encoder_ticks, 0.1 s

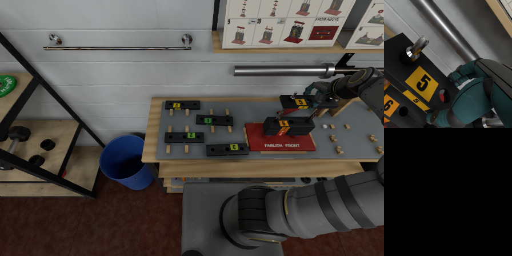R joints 97 34 66 99 -14 36 -32, 451 -287 291, 0 -2 -100, 100 -4 0, 47, tips 13 10 105, 18 68 105, 4 71 105. Torso joints 589. Base. Head 0 57. Camera 11 156 788, 54 0 -84, 0 -100 0
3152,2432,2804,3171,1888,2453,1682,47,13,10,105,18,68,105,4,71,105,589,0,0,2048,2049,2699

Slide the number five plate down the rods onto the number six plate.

3122,2469,2753,3215,1859,2369,1679,32,17,51,90,17,42,98,4,53,101,590,0,0,2048,2048,2699
